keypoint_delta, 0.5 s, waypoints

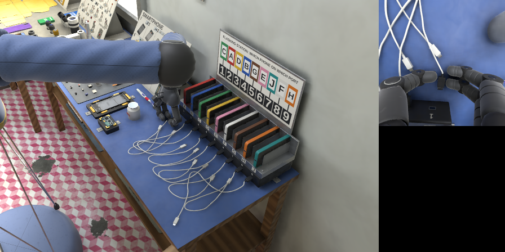R -78 996 1167, -7 100 -5, -59 -1 81, 18, tips 0 -21 158, 15 20 160, -15 20 160. Base. Camera 1001, 1 66 75, 100 -1 0

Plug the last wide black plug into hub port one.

R500500500496500507505500495t500501500i500490500m500497501 B500500500
